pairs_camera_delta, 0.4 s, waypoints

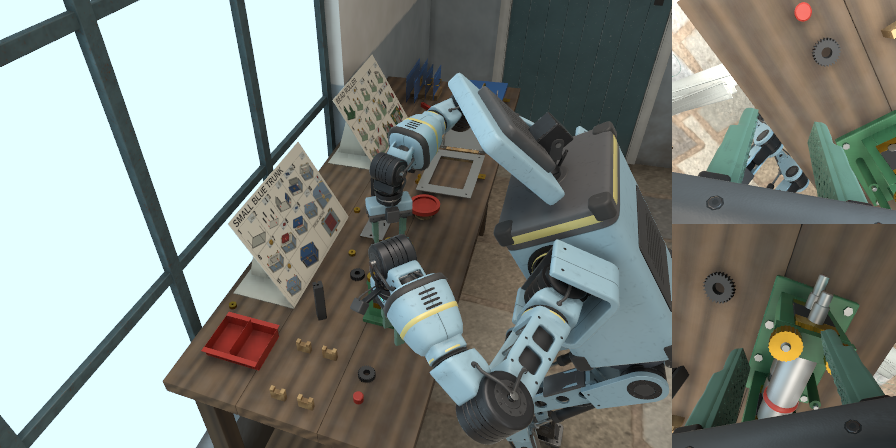R 141 32 1421, 7 79 61, 98 -16 10, 59. L 121 224 1124, 8 78 62, -39 -55 74, 42. Base. Camera 1083, -7 -78 -62

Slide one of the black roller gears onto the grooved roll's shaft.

R: position x=-40 y=-15 z=+2 rotation rx=-8.3 ry=-32.4 rz=-18.3 | L: position x=+0 y=+0 z=+0
